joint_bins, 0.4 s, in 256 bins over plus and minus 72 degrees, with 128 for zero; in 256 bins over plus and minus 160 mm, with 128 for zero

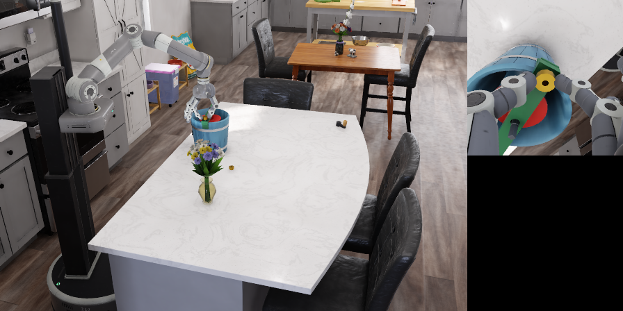R joints -56 58 -71 92 31 87 110, 638 117 250, 0 0 -100, -94 -33 0, 21, tips 0 -23 176, 30 95 176, 0 21 178, -30 95 176. Torso joints 956. Base. Camera 918 -2247 1234, -5 89 -46, 100 5 -1

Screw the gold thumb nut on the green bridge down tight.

127 129 126 129 130 130 133 49 128 121 130 128 128 128 128 138 131 128 128 128 128 128 128 128
